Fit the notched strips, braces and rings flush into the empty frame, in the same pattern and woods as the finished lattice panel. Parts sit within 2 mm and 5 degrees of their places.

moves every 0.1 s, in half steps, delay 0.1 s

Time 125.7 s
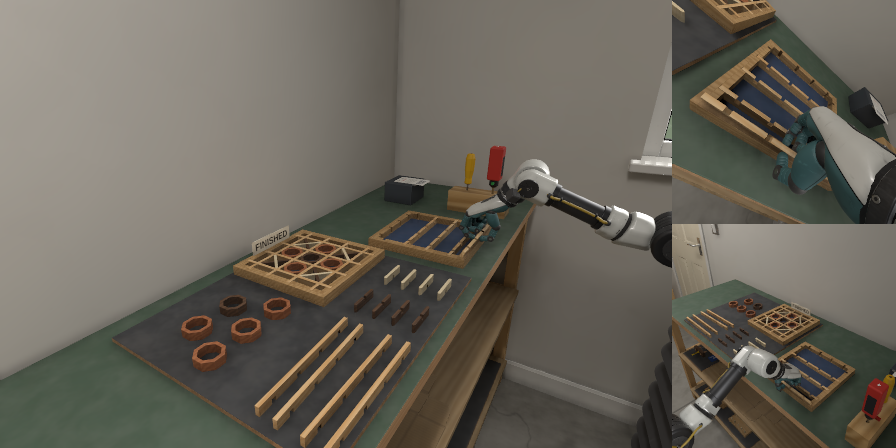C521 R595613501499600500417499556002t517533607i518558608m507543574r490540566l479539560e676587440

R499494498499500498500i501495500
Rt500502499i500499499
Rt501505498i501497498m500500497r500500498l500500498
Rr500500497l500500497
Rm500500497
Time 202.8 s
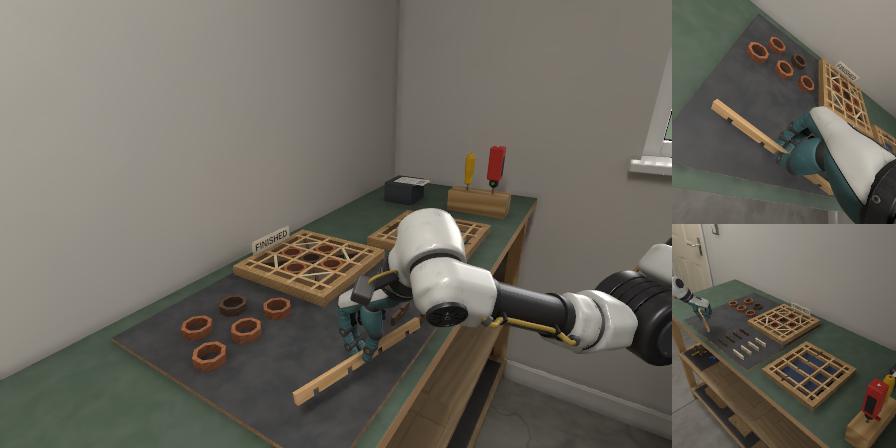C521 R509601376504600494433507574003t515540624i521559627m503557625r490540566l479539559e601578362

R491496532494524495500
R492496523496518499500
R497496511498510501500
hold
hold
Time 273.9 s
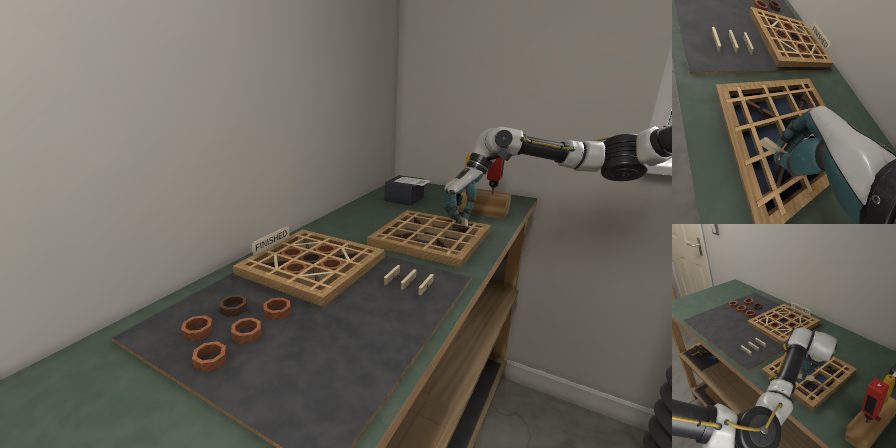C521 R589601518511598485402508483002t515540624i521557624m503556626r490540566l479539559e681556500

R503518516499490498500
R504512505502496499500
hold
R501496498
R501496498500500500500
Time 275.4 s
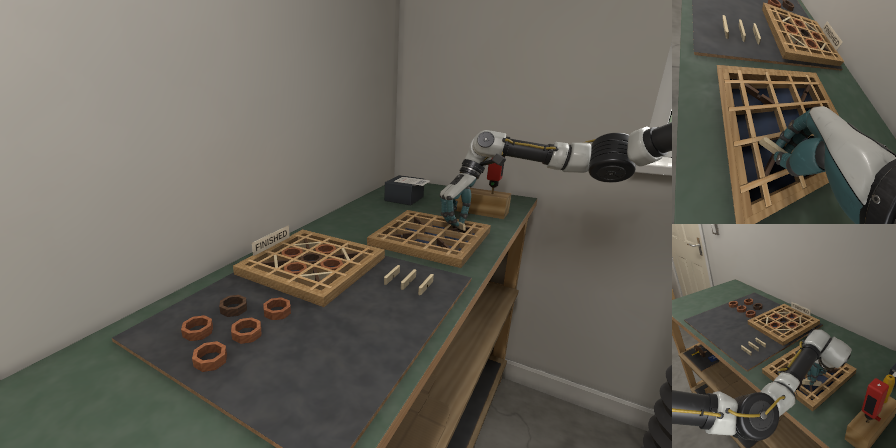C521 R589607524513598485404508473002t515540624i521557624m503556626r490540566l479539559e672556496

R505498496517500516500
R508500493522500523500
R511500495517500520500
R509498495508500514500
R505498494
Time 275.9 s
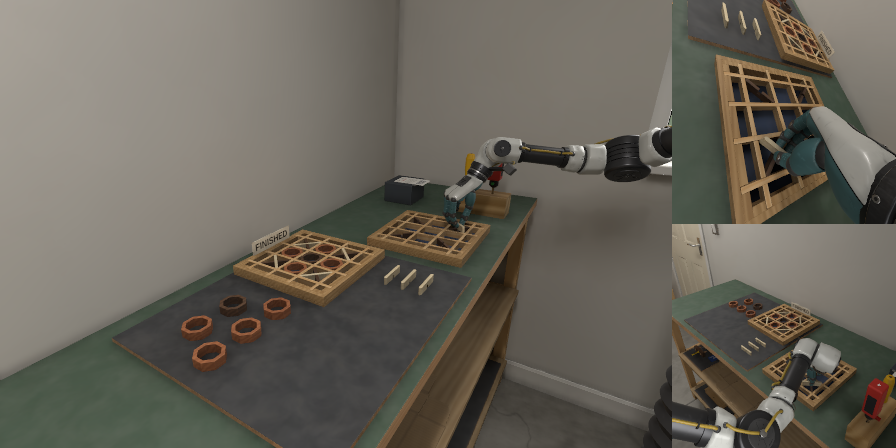C521 R589608523500600499404500473002t515540624i521557624m503556627r490540566l479539559e685557500

R500500494
R498500494
R498500494
hold
hold
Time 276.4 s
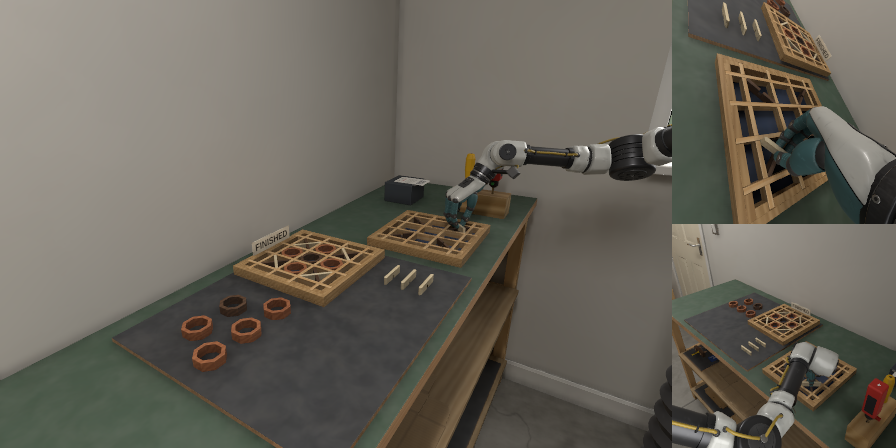C521 R589608523497600500404497473002t515540624i521557624m503556627r490540566l479539559e687557501

hold
Rt500508497i500496498m501499499
Rt499500500i500499500m500499500
Rt500498500i500502500m499502500
Rt500496500i500504500m499503500
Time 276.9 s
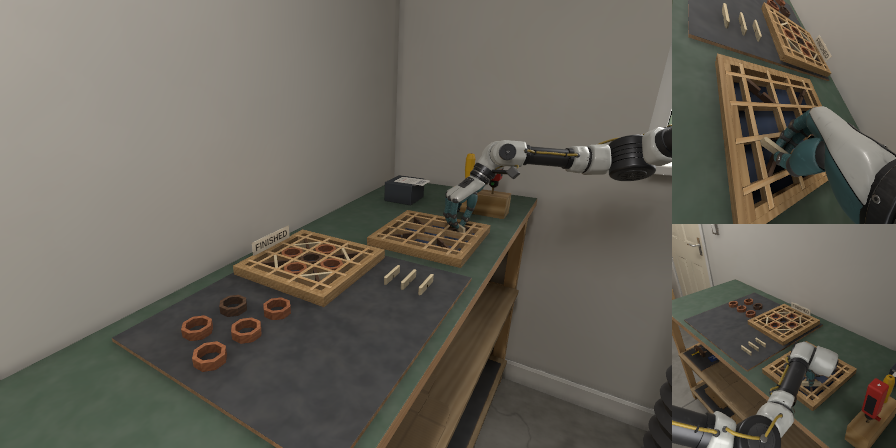C521 R589608523497600500404497474004t515539624i521558625m503557627r490540566l479539559e687557501

hold
hold
Ri500497500
R501494498t500498501i500495500
R501490498
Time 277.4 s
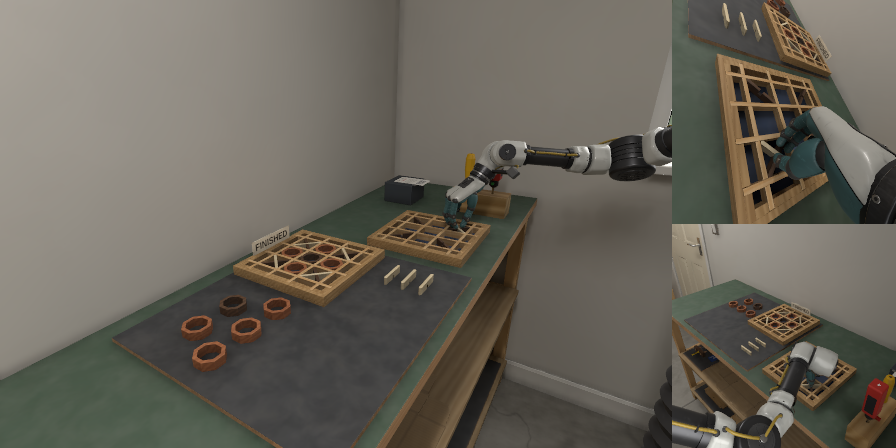C521 R589609523497600500404497474008t515537624i521560625m502560627r490540566l479539559e687557501

R501484498t500497500m500502500
R499474496i501501500m502501499
R495466489500504500500i502502501
R484468467500512500500i502503501m502500499
R472478442500518500500m502500499
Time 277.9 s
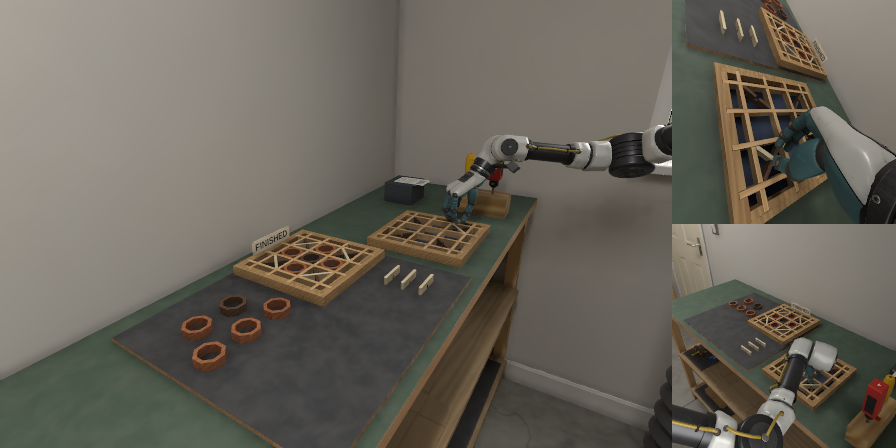C521 R588603521497600500403497476012t515533624i522559625m504561626r490540566l479539559e688556502

R459490420500524500500i501501500
R452494410500528500500m502500500
R448496405500530500500m501500500
R448496405502530499500
R450496404501530498500
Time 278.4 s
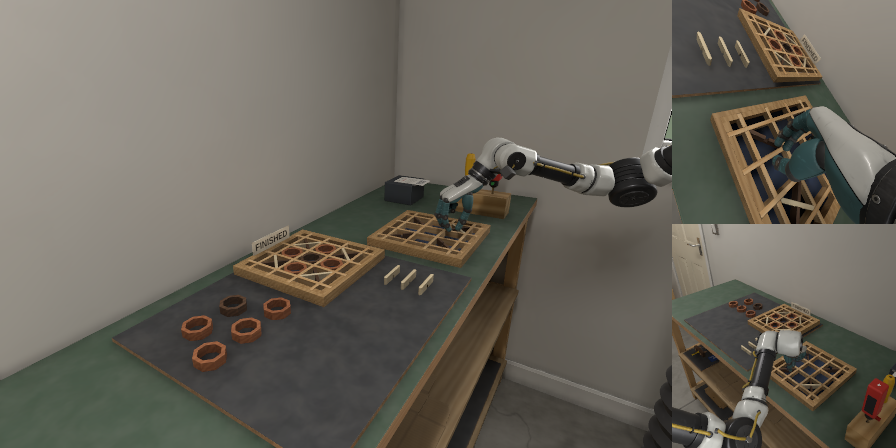C521 R577602500497600500400497499012t515533624i523560625m506561625r490540566l479539559e680570488

R450496404499530498500
R451494408500530500500
R451494408502530499500
R451492406501530498500
R451492406502530499500
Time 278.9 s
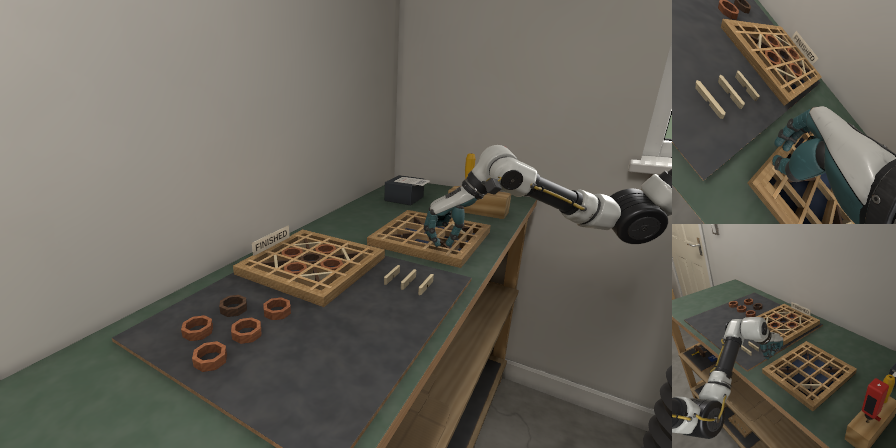C521 R564601475499600500404499526012t515533624i523560625m506561625r490540566l479539559e663580457

R451492408500530500500
R454492409500530500500
R459492420500526500500
R465494431500522500500
R474500449500516500500
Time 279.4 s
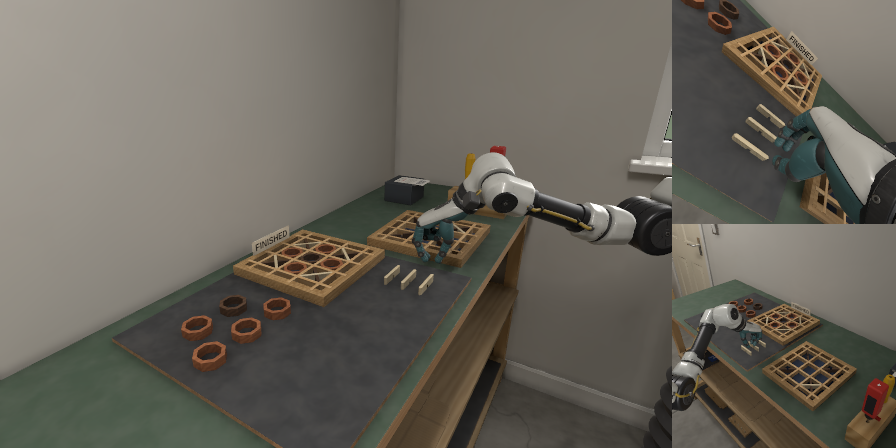C521 R552600452500600500413500550012t515533624i523560625m506561625r490540566l479539559e651574431

R483506465500510500500
hold
R498498494
hold
hold
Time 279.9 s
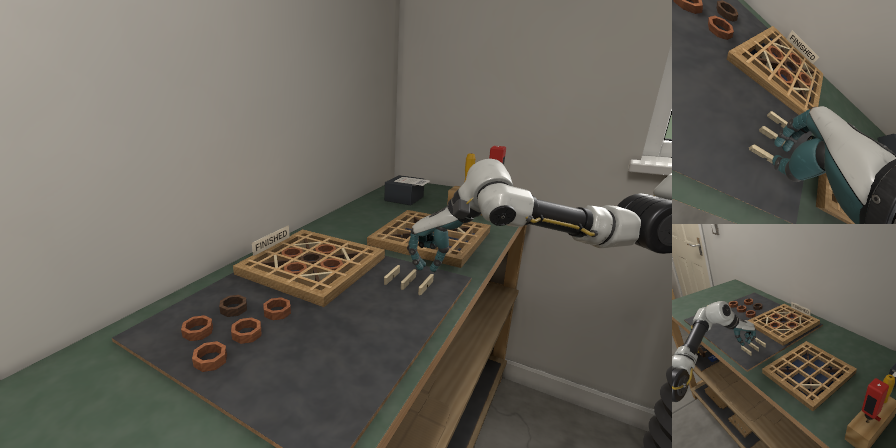C521 R549601446500600500417500555012t515533624i523560625m506561625r490540566l479539559e647570424

hold
hold
R504496499
hold
R504498501
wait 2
R501494498
hold
R501502498
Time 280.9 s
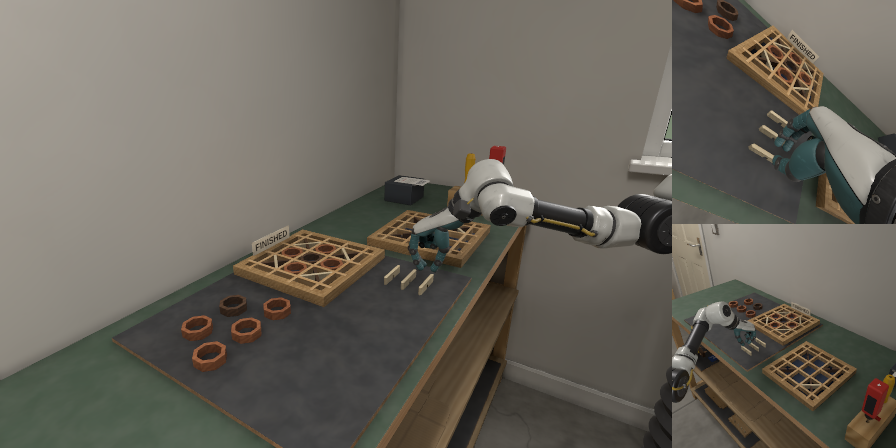C521 R549602446500600500417500555012t515533624i523560625m506561625r490540566l479539559e648571425

R501516496502502499500
R501528496
R501532496
R501530498
R501524498
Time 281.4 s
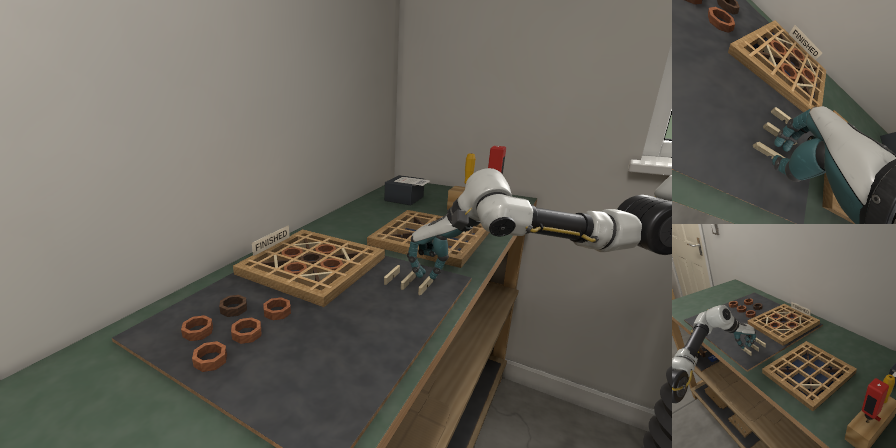C521 R549607445500600500417500556012t515533624i523560625m506561625r490540566l479539559e648571424

R501514498
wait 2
R502496499
hold
Rt501507500i498497500m499496500
Rt501508499i498494498
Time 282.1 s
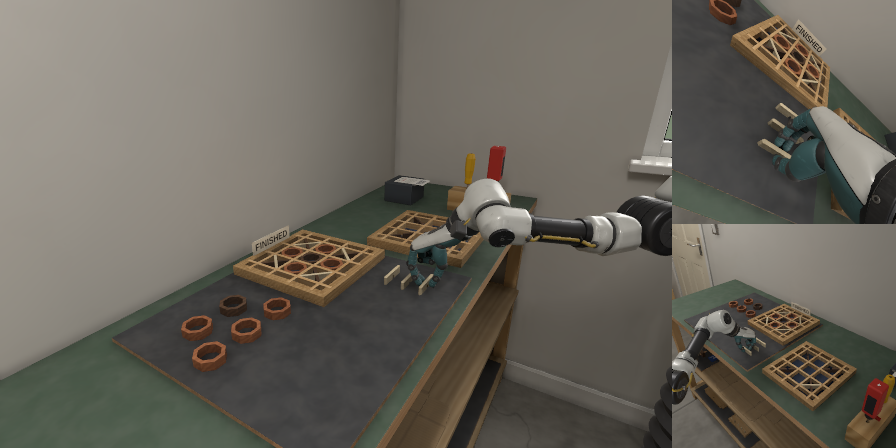C521 R549611446500600500417500556012t515533624i523560625m506561625r490540566l479539559e648572424

Rt501509499i498493498m499496500
Rt501508498i499493497m499496500
Rt501511497i499493497
Rt501514496i499493497m499496500
Rt501515495i499493497m499496499
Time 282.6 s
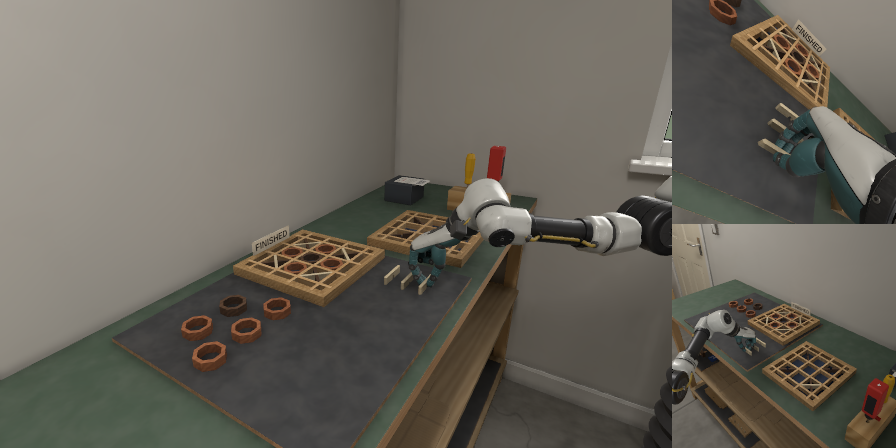C521 R549611446500600500417500556003t515538625i521556624m505557626r490540566l479539559e648572424

Rt501515494m499494498
Rt501516494m500493497
Rt501516494
hold
hold
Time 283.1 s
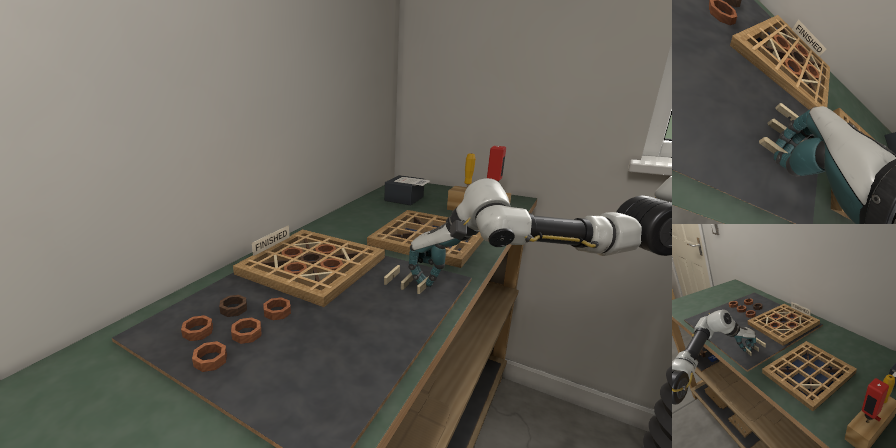C521 R549611446500600500417500556002t515540624i521557624m503556627r490540566l479539559e648572424

R504480501
R506462506498504501500
R514448525496512501500
R523448547496520501500
R533464567494528502500
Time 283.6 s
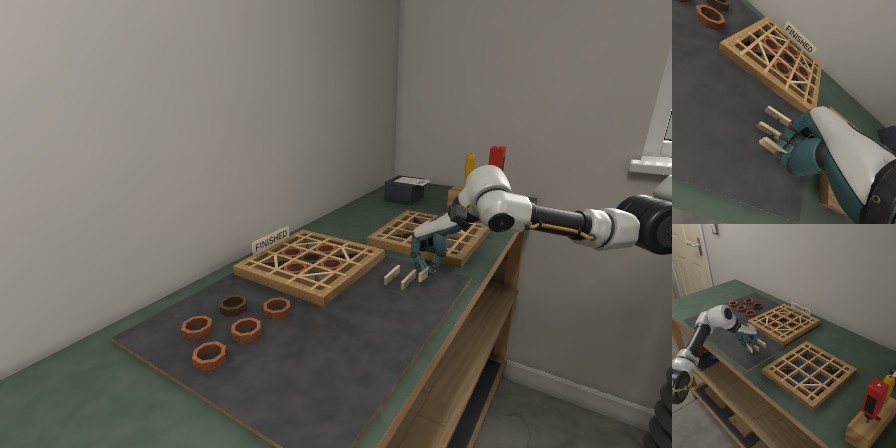C521 R550603449500600499421501561002t515540624i521557624m503556627r490540566l479539559e648572426

R539482580492532502500
R543492585490536503500
R541494586490536503500
R543496585490536503500
R543496587493536504500
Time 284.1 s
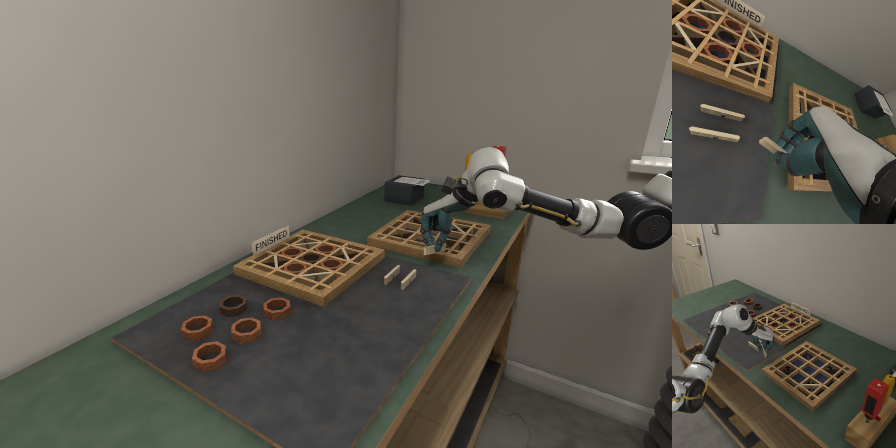C521 R559600471496600491442505582002t515540624i521557624m503556627r490540566l479539559e651575438

R543496585493536504500
R542498583493536504500
R537500574493532504500
R532504564495526506500
R523512543497518503500
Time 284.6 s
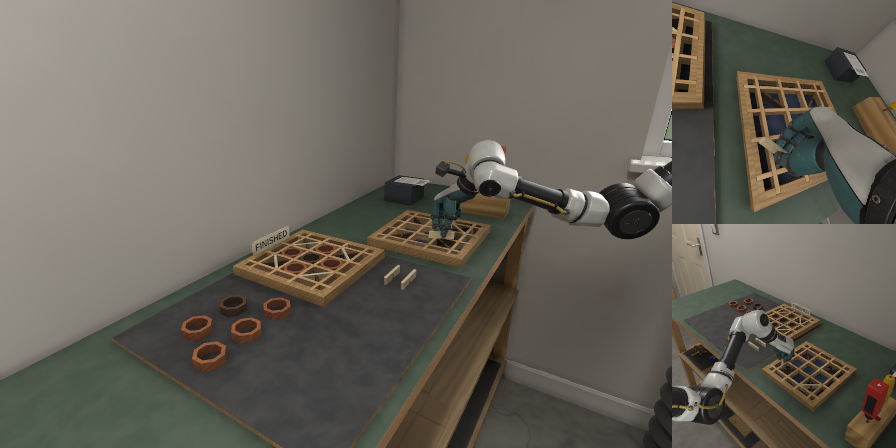C521 R569601493488598486470509595002t515540624i521557624m503556627r490540566l479539559e656576454

R513518523499510502500
R507512508
R504502499500502500500
R501496498
hold
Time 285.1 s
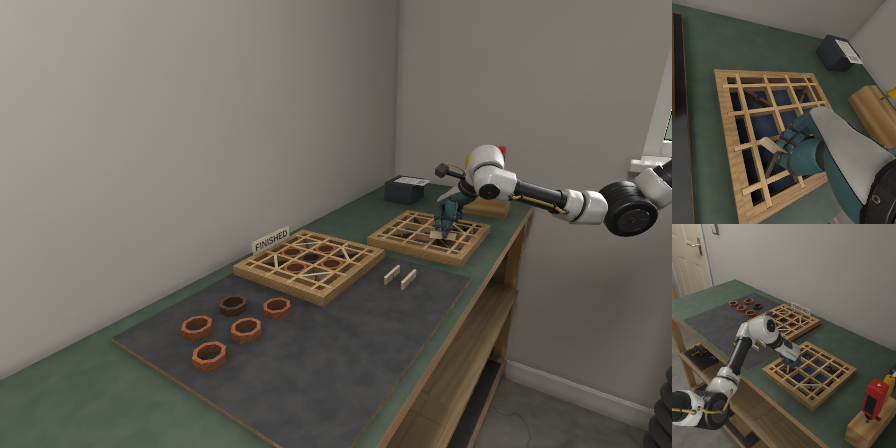C521 R571604498486598486477510597002t515540624i521557624m503556627r490540566l479539559e659576459

hold
R503496495504494501500
R503496495506490500500
R503502495504492501500
R501506498
